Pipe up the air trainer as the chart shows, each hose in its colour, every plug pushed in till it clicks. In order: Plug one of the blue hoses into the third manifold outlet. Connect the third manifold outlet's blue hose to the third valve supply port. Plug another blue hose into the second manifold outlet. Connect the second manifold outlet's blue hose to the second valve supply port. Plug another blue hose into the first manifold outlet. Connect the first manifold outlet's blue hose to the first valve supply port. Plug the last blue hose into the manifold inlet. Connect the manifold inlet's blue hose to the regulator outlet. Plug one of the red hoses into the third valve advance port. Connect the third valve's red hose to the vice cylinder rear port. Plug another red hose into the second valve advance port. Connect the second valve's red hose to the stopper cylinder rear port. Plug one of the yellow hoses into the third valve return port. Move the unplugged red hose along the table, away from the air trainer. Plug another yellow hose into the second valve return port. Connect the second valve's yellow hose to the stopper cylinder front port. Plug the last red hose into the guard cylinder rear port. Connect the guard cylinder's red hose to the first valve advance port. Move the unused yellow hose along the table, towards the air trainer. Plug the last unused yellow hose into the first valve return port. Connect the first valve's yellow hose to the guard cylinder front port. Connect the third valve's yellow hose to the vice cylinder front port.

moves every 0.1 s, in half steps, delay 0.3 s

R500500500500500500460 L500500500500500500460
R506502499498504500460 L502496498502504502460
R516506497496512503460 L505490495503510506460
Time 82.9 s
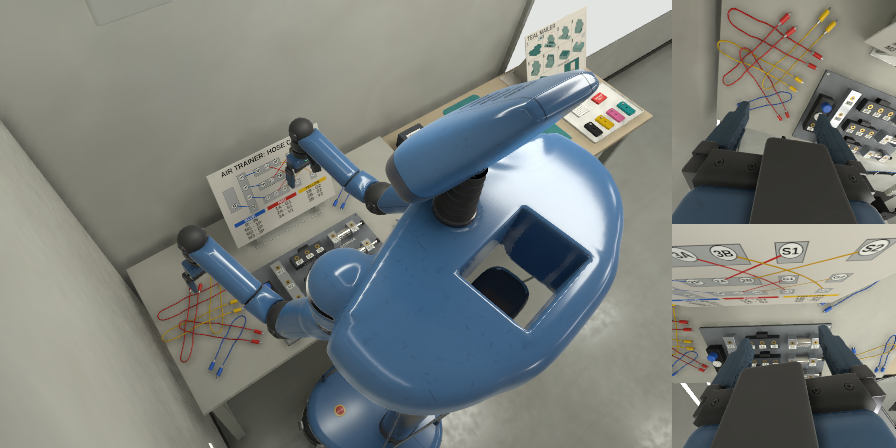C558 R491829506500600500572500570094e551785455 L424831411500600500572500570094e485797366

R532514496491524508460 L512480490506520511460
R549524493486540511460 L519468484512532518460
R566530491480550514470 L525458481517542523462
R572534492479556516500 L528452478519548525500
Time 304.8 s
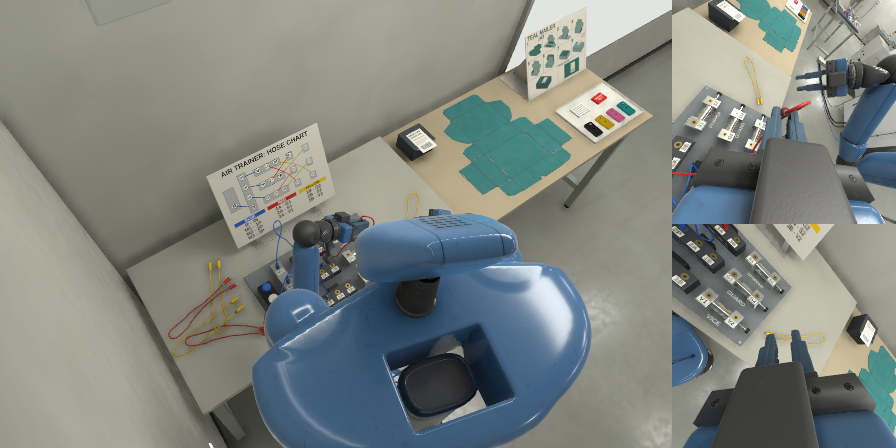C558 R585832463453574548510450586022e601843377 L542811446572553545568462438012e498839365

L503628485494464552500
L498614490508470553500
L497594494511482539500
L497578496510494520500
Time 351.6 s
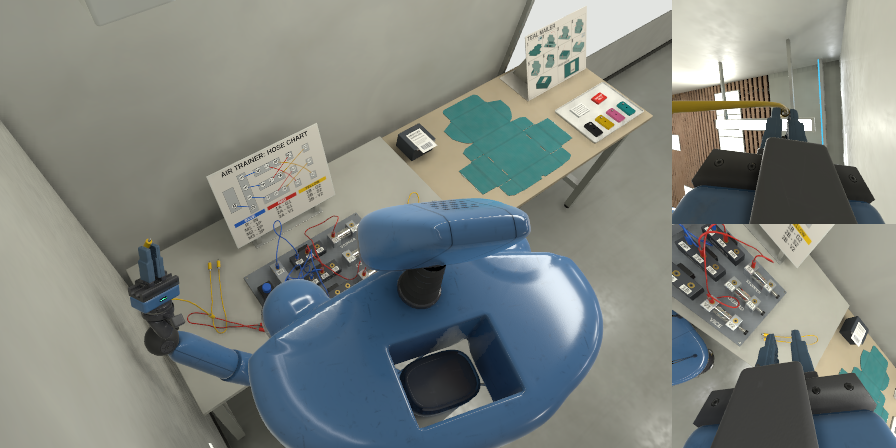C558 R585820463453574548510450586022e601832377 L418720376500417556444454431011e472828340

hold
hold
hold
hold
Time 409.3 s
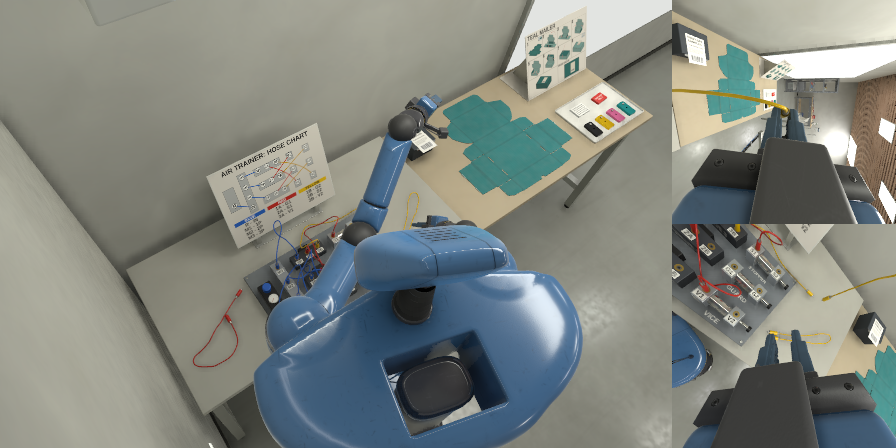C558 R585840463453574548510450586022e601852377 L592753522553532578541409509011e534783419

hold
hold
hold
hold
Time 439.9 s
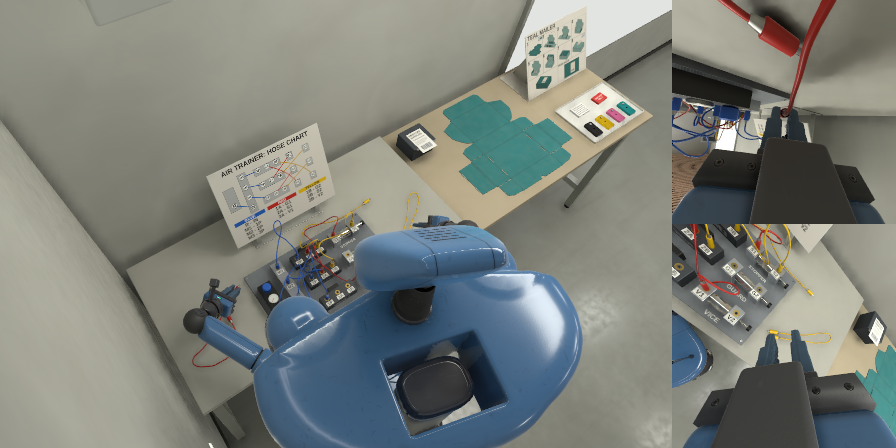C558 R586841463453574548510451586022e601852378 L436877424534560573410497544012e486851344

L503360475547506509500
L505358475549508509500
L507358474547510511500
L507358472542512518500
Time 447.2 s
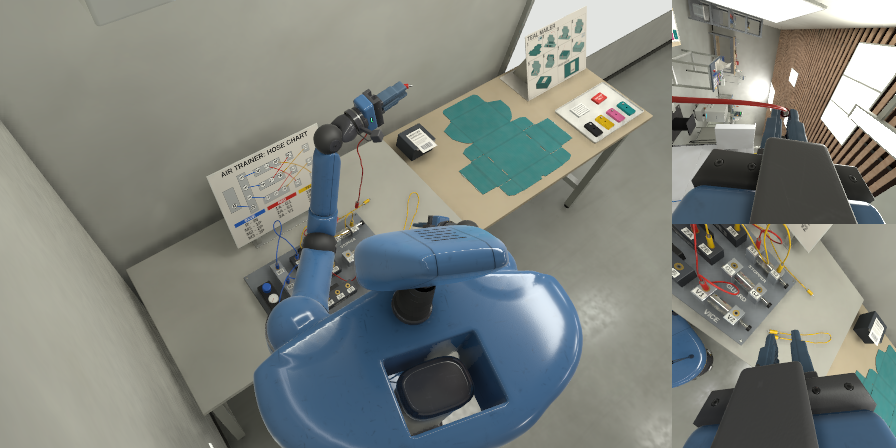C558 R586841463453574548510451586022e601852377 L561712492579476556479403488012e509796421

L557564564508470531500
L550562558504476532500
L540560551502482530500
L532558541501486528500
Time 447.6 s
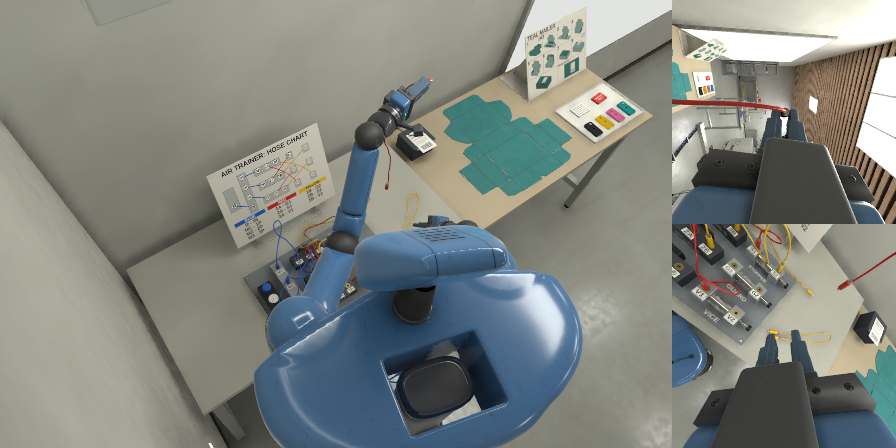C558 R586841463453574548510451586022e601852377 L579725510565488575504402481012e524794419

L527558534501490524500
L517556525499494518500
L511550516498498513500
L506542509498498511500
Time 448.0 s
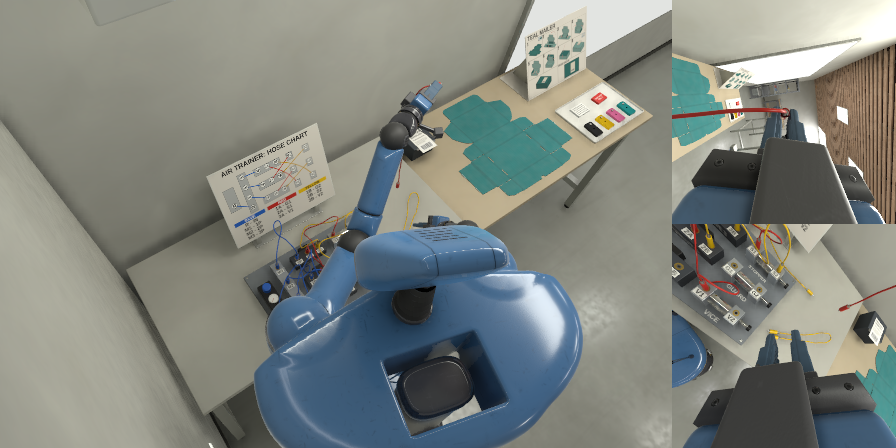C558 R586841463453574548510451586022e601852377 L589738521556500583529406480012e532790417

L503534506498498509500
L500524502
L500514500500500502500
L500506500
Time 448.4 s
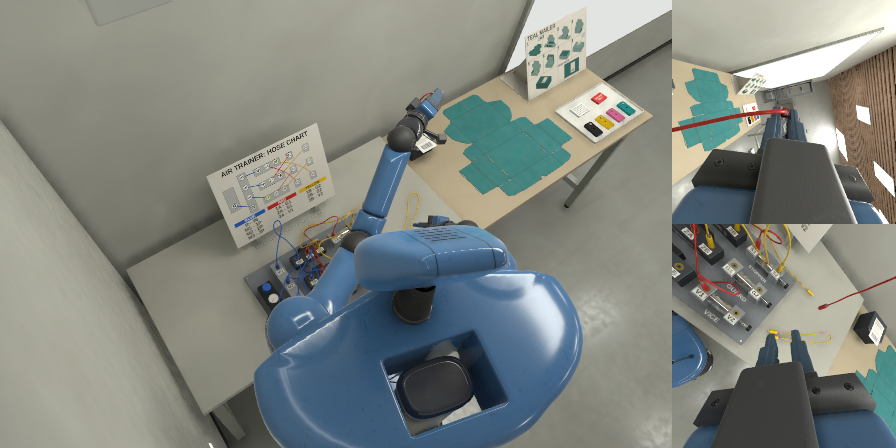C558 R586841463452574548510451586022e601852377 L593749525553507584540410482012e534791416

hold
hold
hold
hold
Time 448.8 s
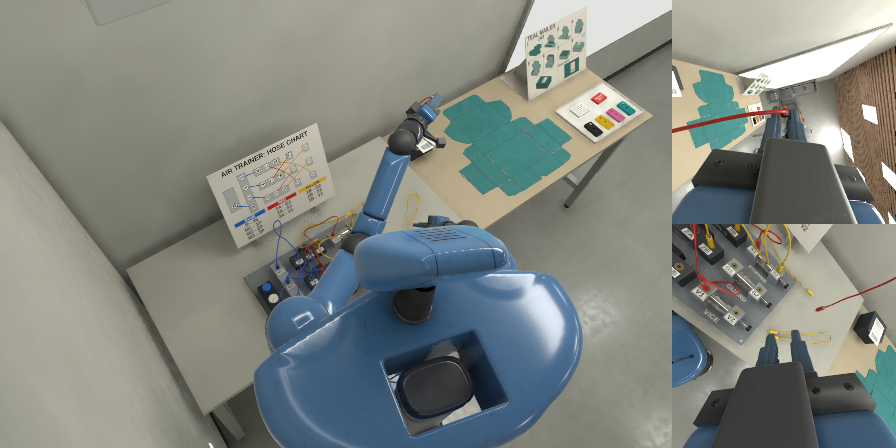C558 R586841463452574548510451586022e601852377 L593752525553508585542411482012e534792415

hold
hold
hold
hold
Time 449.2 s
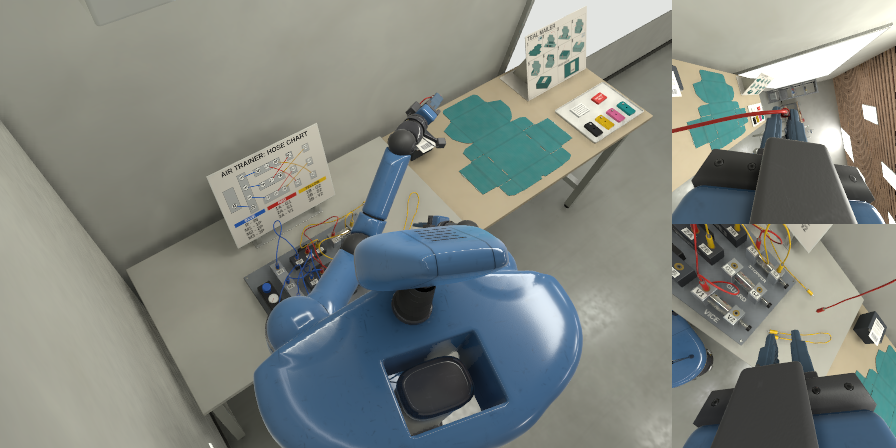C558 R586841463452574548510451586022e601852377 L593752525553508585542411482012e534792415

hold
hold
hold
hold
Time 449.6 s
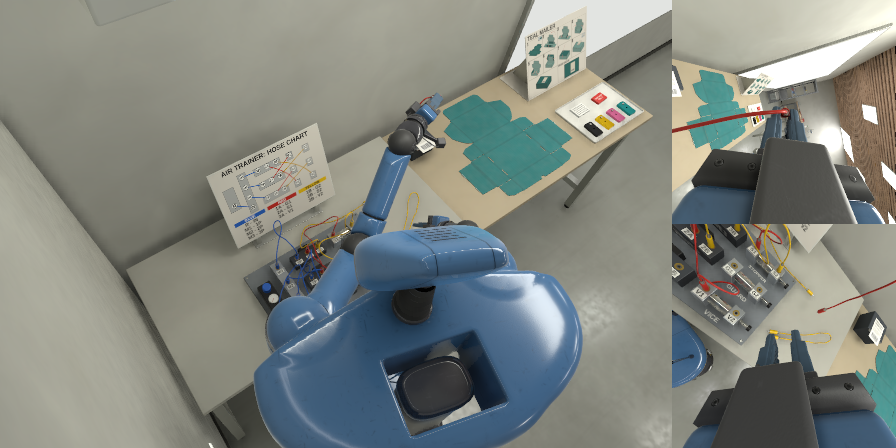C558 R586841463452574548510451586022e601852377 L593752525553508585542411482012e534792415

hold
hold
hold
hold
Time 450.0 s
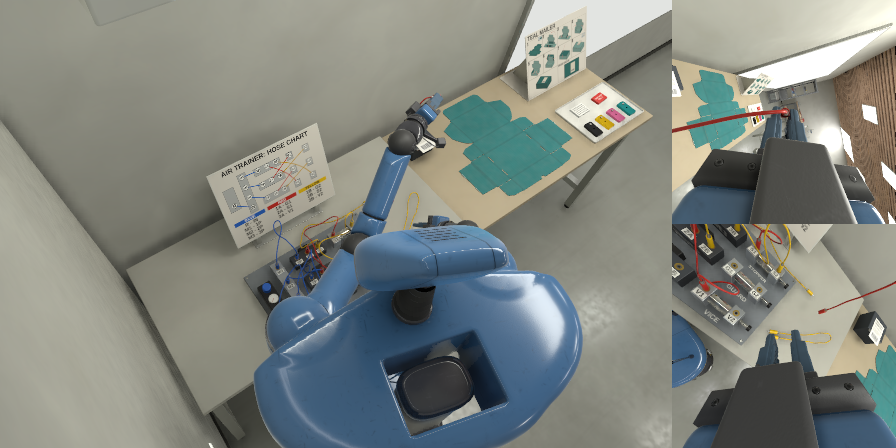C558 R586841463452574548510451586022e601852377 L593752525553508585542411482012e534792415

hold
hold
hold
hold
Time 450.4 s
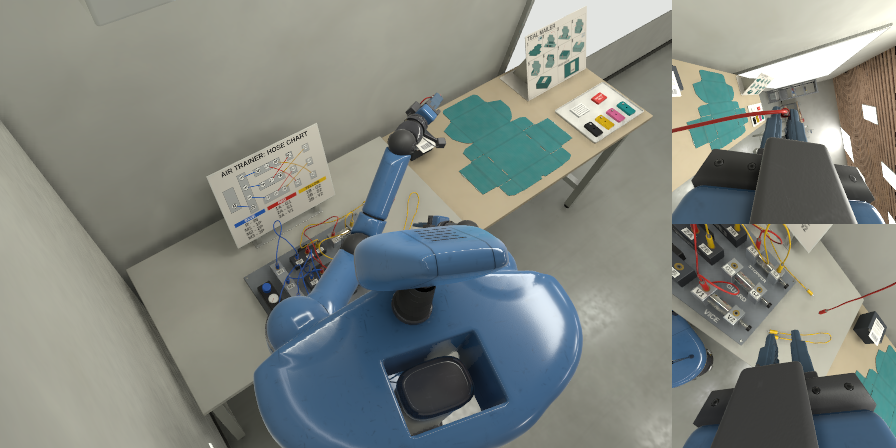C558 R586841463452574548510451586022e601852377 L593752525553508585542411482012e534792415

hold
hold
hold
hold
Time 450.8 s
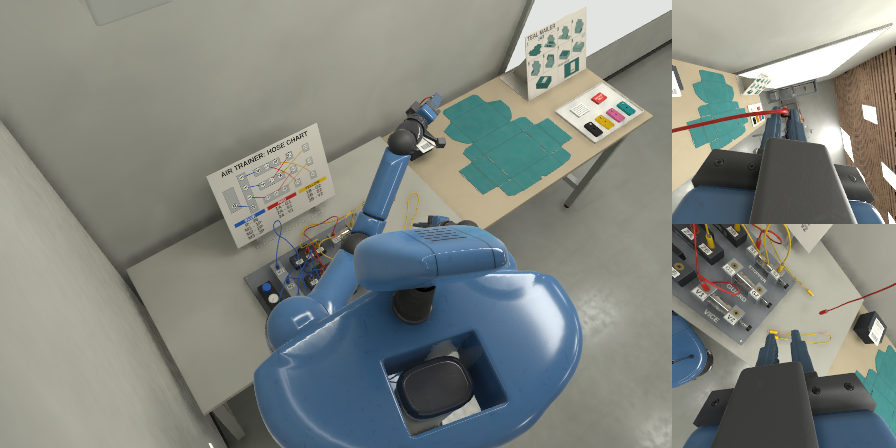C558 R586841463452574548510451586022e601852377 L593752525553508585542411482012e534792415

hold
hold
hold
hold
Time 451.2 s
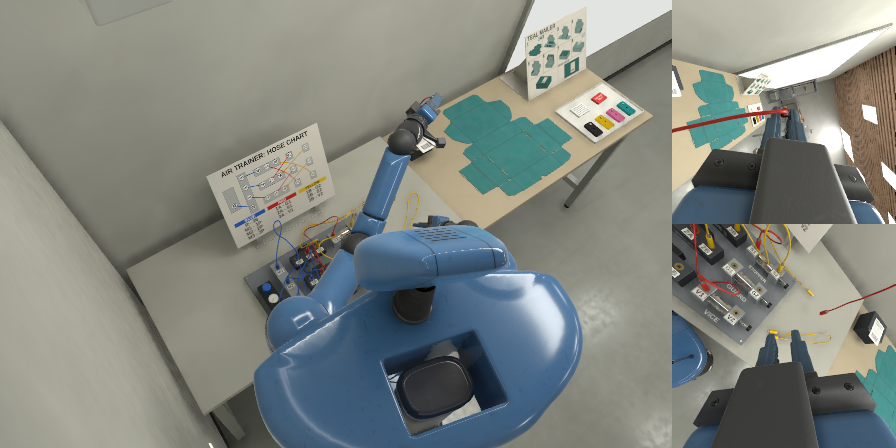C558 R586841463452574548510451586022e601852377 L593752525553508585542411482012e534792415

hold
hold
hold
hold
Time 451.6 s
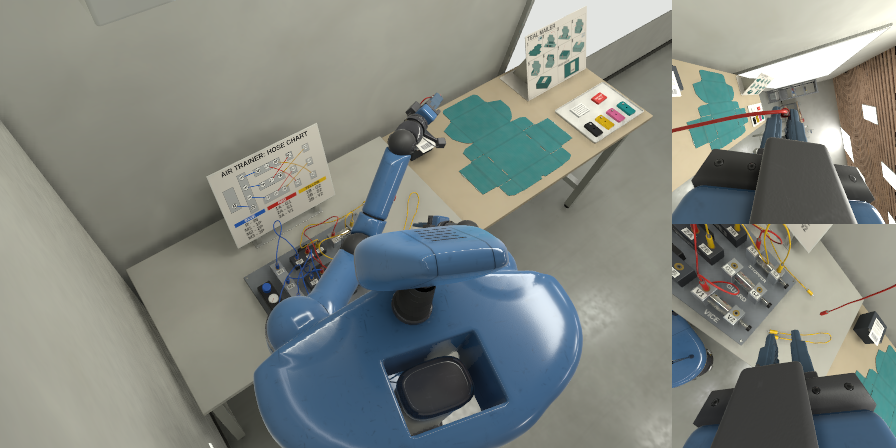C558 R586841463452574548510451586022e601852377 L593752525553508585542411482012e534792415

L502502500
L505506503
L509512506
L514516510
L519526513
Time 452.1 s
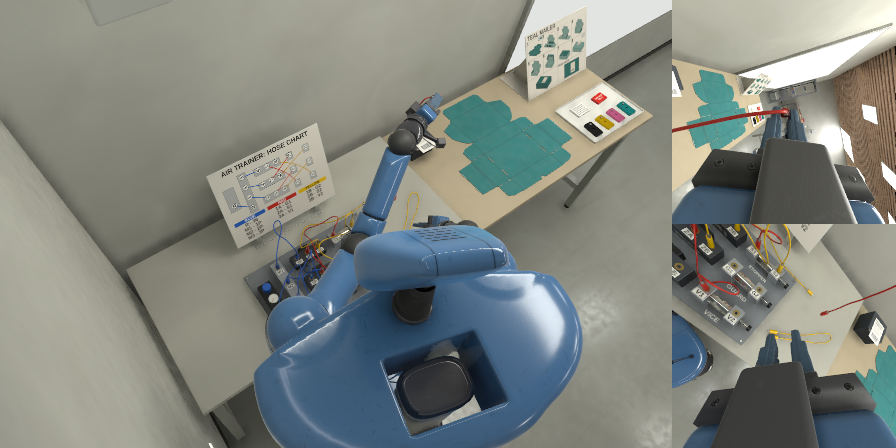C558 R586841463452574548510451586022e601852377 L593753525553508585542411482012e534792415

L521536512498500502500
L518550509493502507500
L513562506489502514500
L503572495483504519500
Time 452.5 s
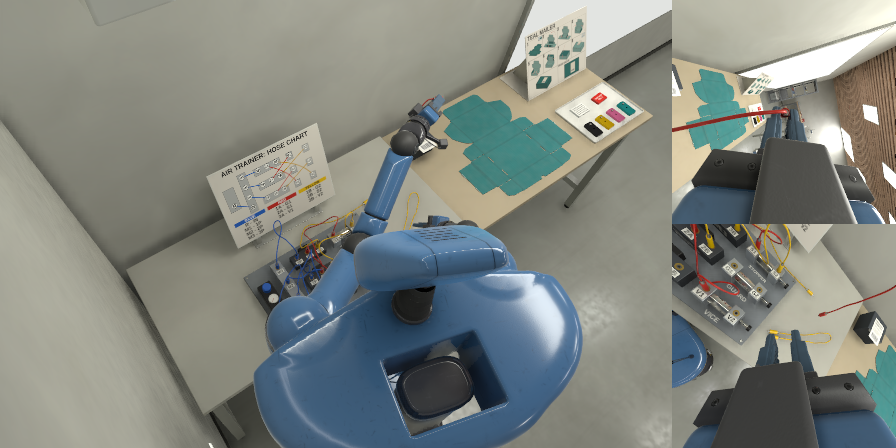C558 R586841463453574548510451586022e601852377 L596757528553508585542411482012e535791415

L493578485481504520500
L479582474482504522500
L468582461482506524500
L456578451482506524500
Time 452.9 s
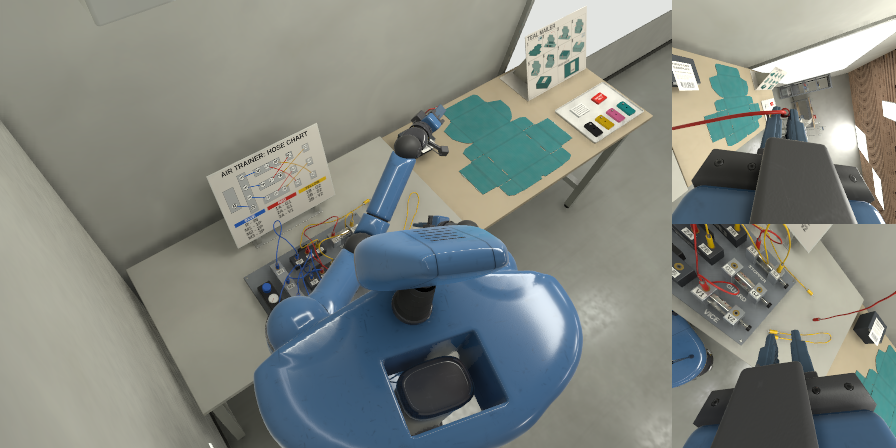C558 R586841463452574548510451586022e601852377 L599770529553520583551415488012e535792415

L448576443480506524500
L440574434479508527500
L435570429479508527500
L433564425479508527500
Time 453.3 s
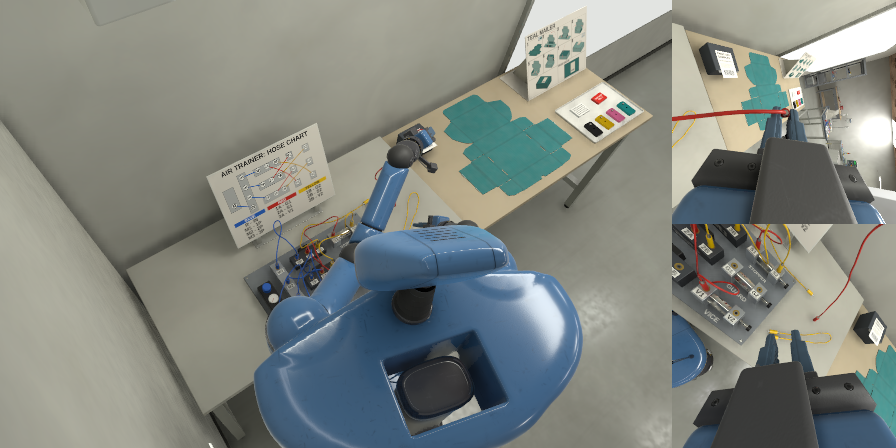C558 R586841463452574548510451586022e601852378 L592788521551540577564424497012e532802412

L430562424477508527500
L430562424478508525500
L431560426482506522500
L431558426488504521500
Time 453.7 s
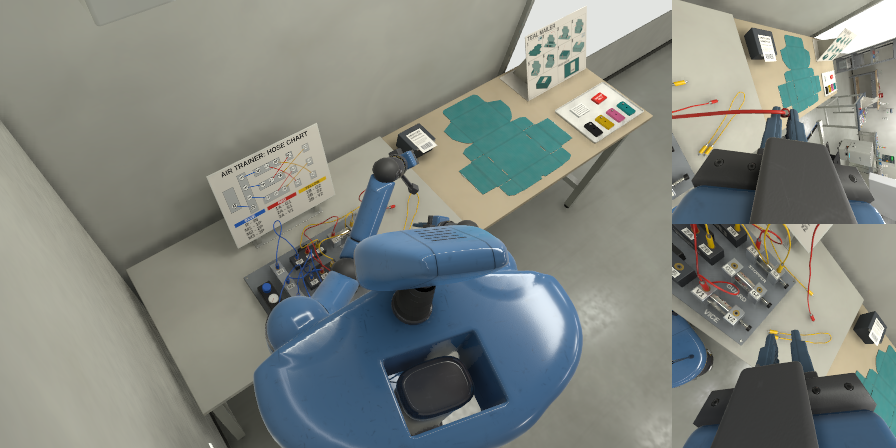C558 R586841463452574548510451586022e601852378 L578804505545560566578438503012e526814406

L431558428494502520500
L432560430499500518500
L432562432504498522500
L433568438507494527500
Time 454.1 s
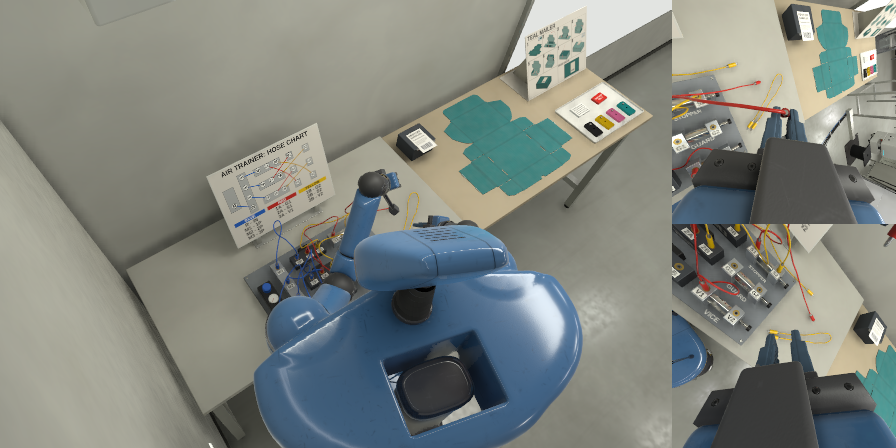C558 R586841463452574548510451586022e601852378 L563817489536575556588453507012e520825399

L438574441506492529500
L443578448504494532500
L451582455504496534500
L458586463502498534500
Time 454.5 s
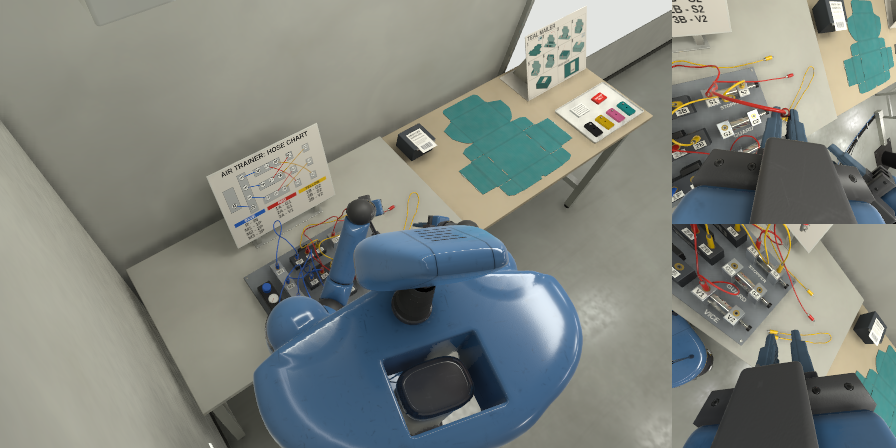C558 R586841463452574548510451586022e601852378 L548831474523578558594467507012e514838383

L468584470501500528500
L477580476501500516500
L484574483500500508500
L490562490
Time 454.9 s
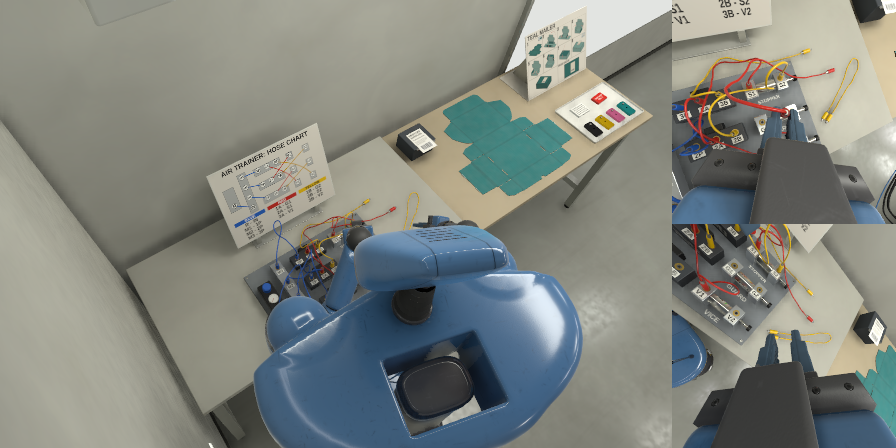C558 R586841463452574548510451586022e601852378 L537849464501579561599491509012e509846367

L495550493
L497536494
L497524496
L498516498
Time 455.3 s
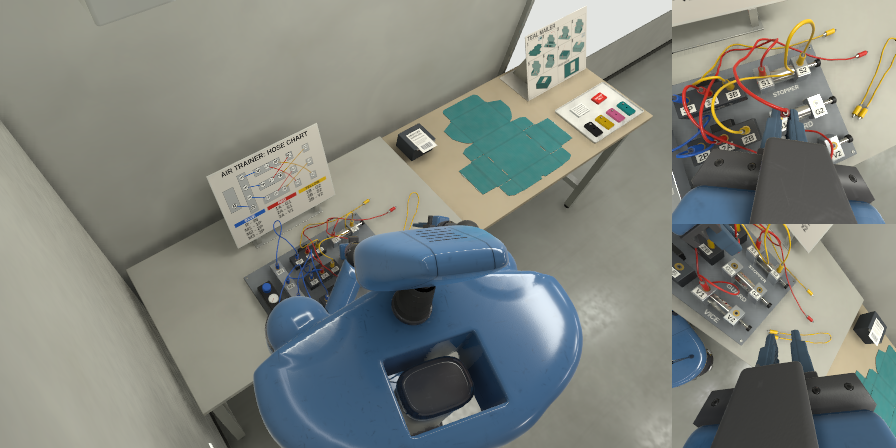C558 R586841463452574548510451586022e601852378 L533866460494579561600500509012e506849357

L500510498
hold
hold
hold
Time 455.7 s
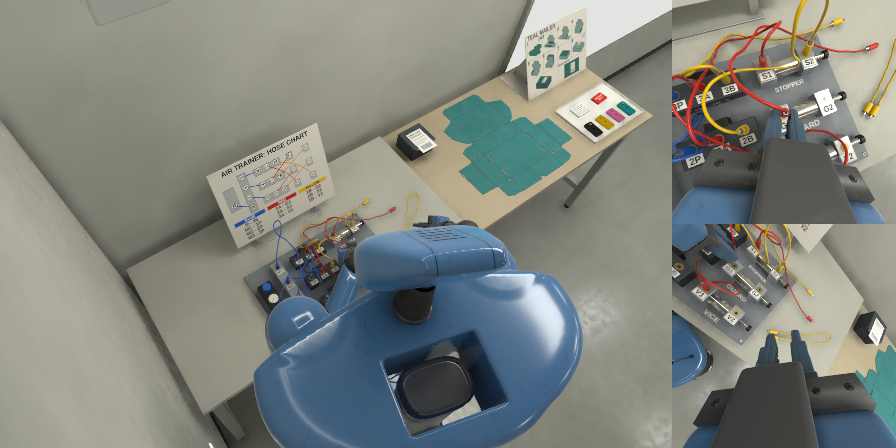C558 R586841463452574548510451586022e601852377 L532872459495579561600500509012e504850354

L500504500
L500508500
L500508500
L500508500
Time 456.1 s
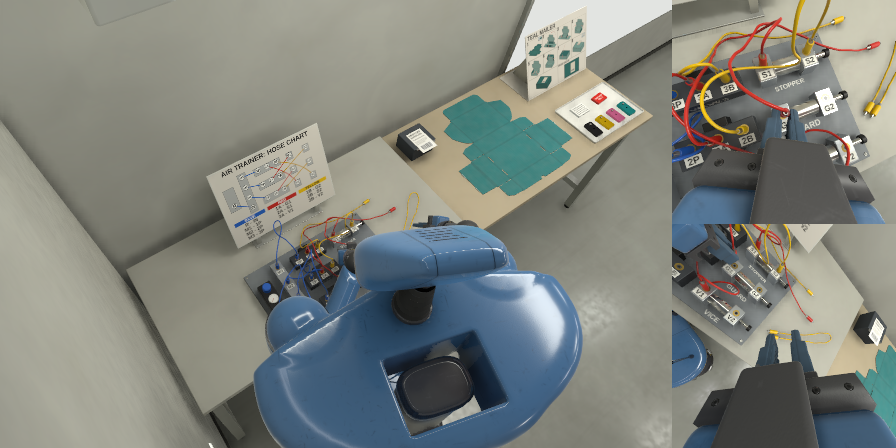C558 R586841463452574548510451586022e601852377 L532872459495579561600500509012e504850354

L500510498
L500512498502500500500
L500512500
L500512498
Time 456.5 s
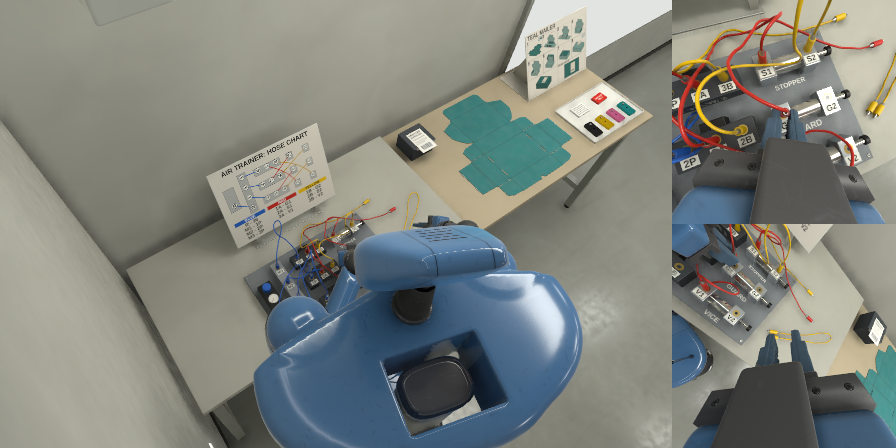C558 R586841463452574548510451586022e601852377 L532875459495579561600500509012e504850353

L500510498
hold
hold
hold
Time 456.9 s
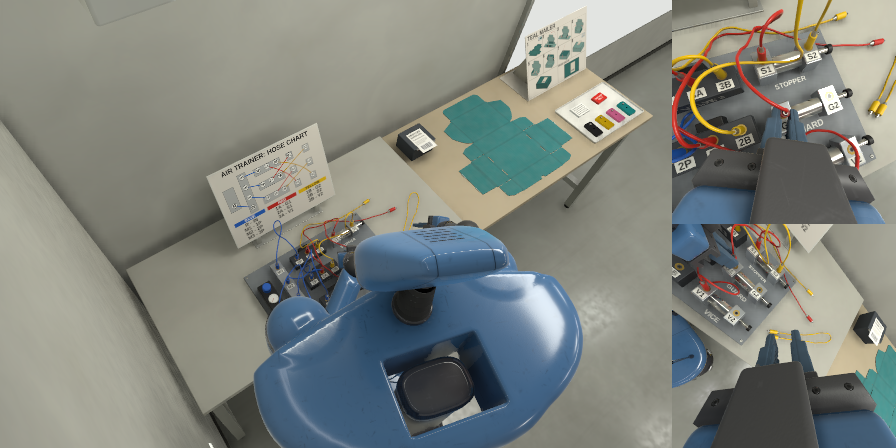C558 R586841462452574548510451586022e601852377 L532876459495578562600499509012e503850352

L500516498
L499524496
L499528496
L499528496
L498520498
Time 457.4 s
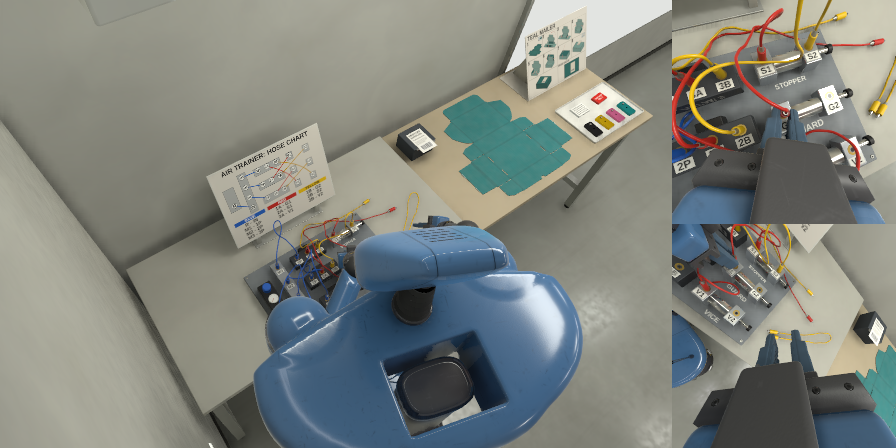C558 R586841462452574548510451586022e601852377 L532877459495578563600499509012e503850352

L498512500
L498510500
hold
hold
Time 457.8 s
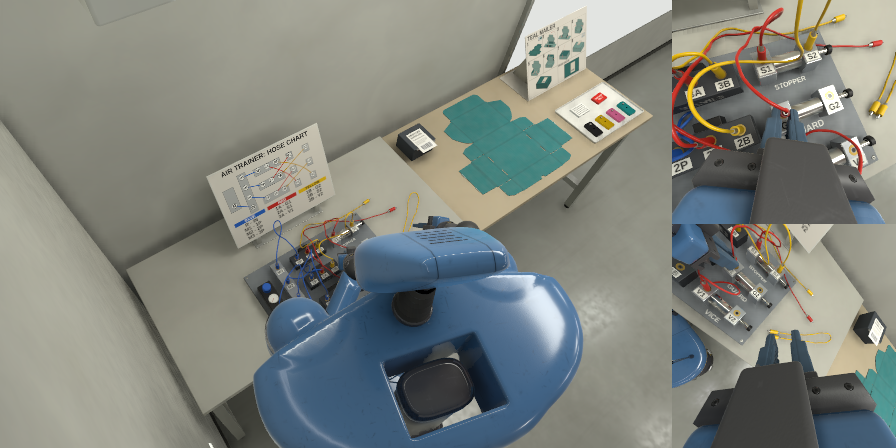C558 R586840462452574548510451586022e601852377 L532877459495577564600499509012e503851351

L498502500
L498494500
L498488500
L498482500500500500500
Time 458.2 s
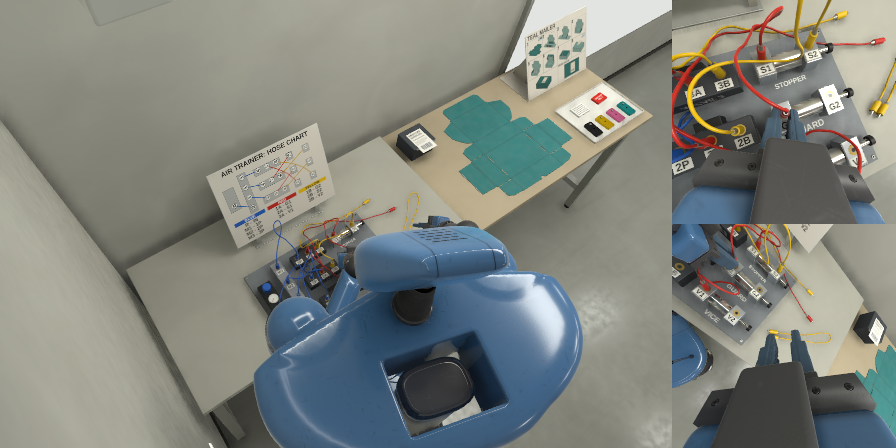C558 R586841462452574548510451586022e601852377 L532877459495578563600499509012e503851352

L498480500
L500482500
hold
hold
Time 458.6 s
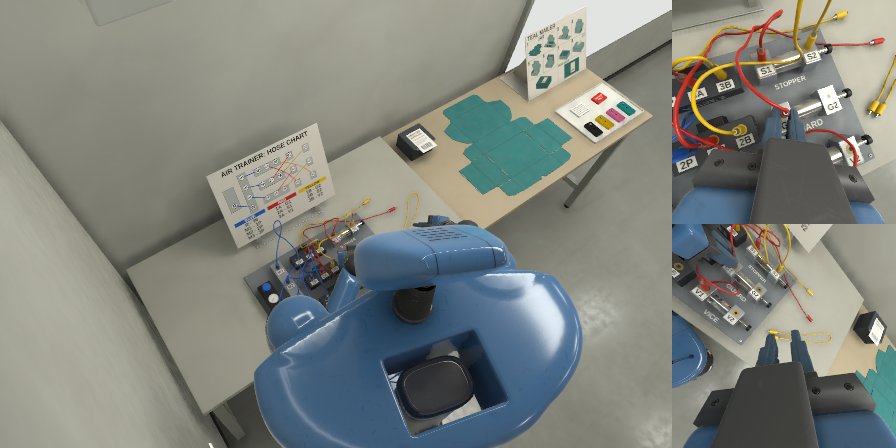C558 R586841463452574548510451586022e601852378 L532875459495579561600499509012e504850353

L500500500
hold
hold
L499486494
